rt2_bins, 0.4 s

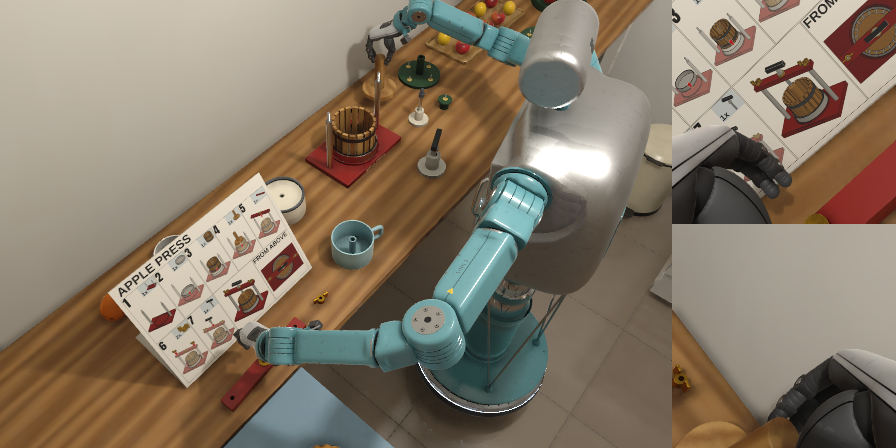R 610 -316 168, 0 1 -100, 100 1 0, 23, tips 15 26 124, 21 65 125, 4 63 125. L 427 619 64, 0 0 -100, -99 14 0, 62, tips 15 -8 124, 21 -85 125, 4 -85 125. Base. Camera 17 974 1221, 31 -52 -80, -87 -49 -2

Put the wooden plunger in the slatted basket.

0 154 154 187 127 127 131 231 128 128 128 128 127 128 128 128 128 128 128 128 128 128 128 91 128 128 128 128 128 128 128 128 128 128 128 128
